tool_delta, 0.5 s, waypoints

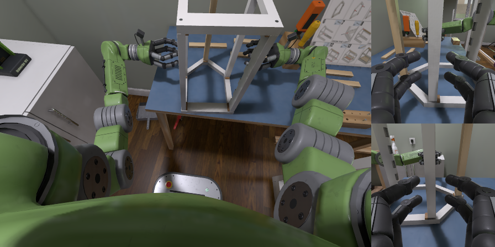R 254 414 510, -100 0 7, 7 -1 100, 38, tips 18 -27 146, 18 27 146, -18 27 147, -18 -27 147. L -41 414 516, 100 0 -2, -2 0 -100, 38, tips 19 27 147, 18 -27 147, -18 -27 147, -18 27 147. Base. Camera 551, 0 90 44, 100 0 0

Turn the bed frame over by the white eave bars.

R498498527505500500501t500500500i500500500m500500499r500500499 L500500499500500500500t500500500i500500501m500500500r500500500 B500500500
